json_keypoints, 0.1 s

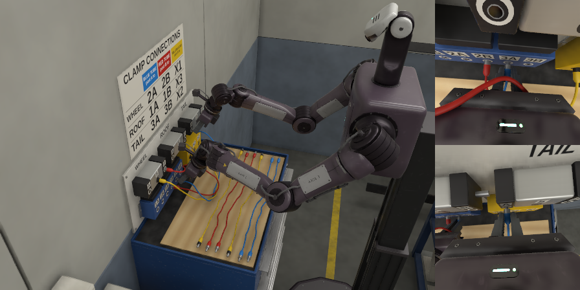R 701 -133 204, 50 -2 -86, -2 -100 1, 12. L 705 53 83, 57 -1 -82, -2 -100 0, 13. Base. Camera 233 1131 1085, 23 -78 -58, -96 -29 0
{"right": {"points": [640.3, -131.2, 308.1, 701.0, -116.9, 204.3, 700.4, -149.4, 204.6]}, "left": {"points": [635.7, 53.8, 181.7, 704.3, 36.6, 83.3, 704.9, 69.2, 83.5]}, "base": [0.0, 0.0, 0.000]}

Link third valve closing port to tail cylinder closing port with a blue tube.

{"right": {"points": [646.6, -132.1, 307.9, 710.0, -123.0, 205.9, 709.6, -143.4, 205.9]}, "left": {"points": [642.4, 54.0, 183.3, 713.7, 42.8, 86.8, 714.0, 62.8, 86.8]}, "base": [-0.1, 0.0, 0.000]}
